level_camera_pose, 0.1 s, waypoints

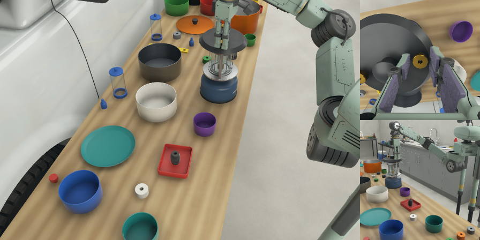R 144 566 944, -1 100 0, -44 -1 -90, 34. Base. Camera 847, -1 71 70, 100 1 0
R536641486499600500456499410034 B500500500

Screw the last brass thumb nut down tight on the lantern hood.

R536641486500600500457500409034
